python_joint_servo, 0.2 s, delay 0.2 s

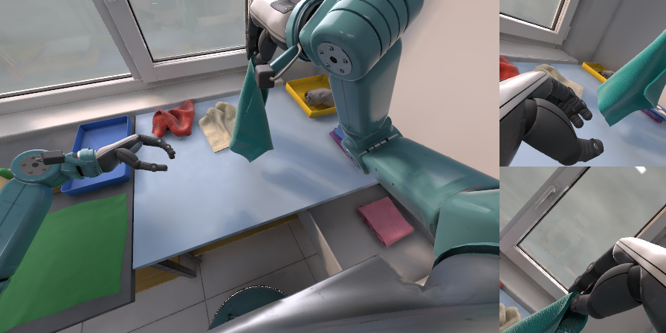R joints 69 25 -27 138 16 -107 38, 556 -165 1042, 58 4 -82, 81 6 58, 0, tips 14 37 125, 21 52 126, 3 50 126. L joints 50 35 -33 90 107 -61 13, 534 77 846, -46 -80 -38, -87 50 0, 28, tips 15 -25 125, 21 -68 125, 4 -68 125. Torso joints 163. Base. Head -20 54. Camera 203 -25 1204, 55 -20 -81, -34 -94 0
right.servo_j([1.205, 0.442, -0.464, 2.413, 0.287, -1.861, 0.664])
right.gripper.move(0.000)
right.move_thumb(0.014, 0.037, 0.125)
right.move_index(0.021, 0.052, 0.126)
right.move_middle(0.003, 0.050, 0.126)
left.servo_j([0.876, 0.603, -0.571, 1.573, 1.872, -1.065, 0.220])
left.gripper.move(0.028)
left.move_thumb(0.015, -0.025, 0.125)
left.move_index(0.021, -0.068, 0.125)
left.move_middle(0.004, -0.068, 0.125)
torso.move(0.163)
base.move(0.000, 0.000, 0.000)
head.move(-0.351, 0.951)

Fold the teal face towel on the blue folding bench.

right.move_thumb(0.016, 0.056, 0.119)
right.move_index(0.020, 0.041, 0.121)
right.move_middle(0.005, 0.044, 0.123)
left.move_thumb(0.015, -0.025, 0.124)
